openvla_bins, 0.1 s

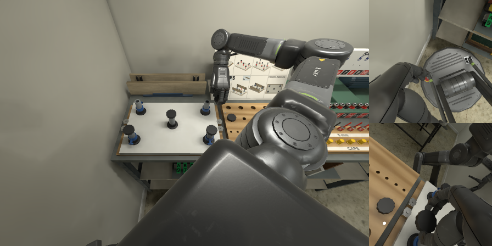R 158 -114 628, -2 58 81, 0 81 -58, 38, tips 15 20 124, 24 73 125, 6 72 125, -10 43 56, -22 41 51. L -184 449 449, 68 55 49, 56 3 -82, 96, tips 15 12 123, 21 -106 124, 4 -106 125, -13 -107 122, -28 -104 102. Base. Head -46 54. Camera 1417, 1 -58 -81

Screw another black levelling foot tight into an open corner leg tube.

120 126 127 129 111 102 61 128 128 128 128 128 128 128 128 128 128 128 128 128 128 128 128 128 128 128 128 128 255 128 128 128 128 128 128 128 128 128 128 128 128 128 128 128 128 128 128 128 128
